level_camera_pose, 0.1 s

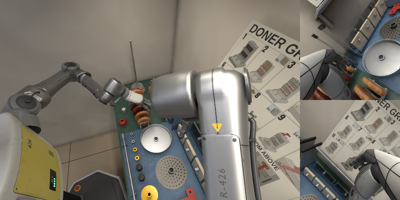R 126 388 233, 0 100 0, 88 0 47, 104, tips 9 -10 133, 25 112 135, 7 113 135, -11 113 131. L -96 714 551, 7 99 15, -99 4 15, 103, tips 9 9 133, 25 -111 135, 6 -111 135, -11 -112 132. Base. Camera 899, -3 75 66, 100 4 0
R532597308500600500588500547104t500500500i500500500m500500500r500500500 L476678388507599515401504515103t500500500i500500500m500500500r500500500 B500500500

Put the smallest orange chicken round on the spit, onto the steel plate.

R531597308500600500588500547104 L477681386512599512401512501103
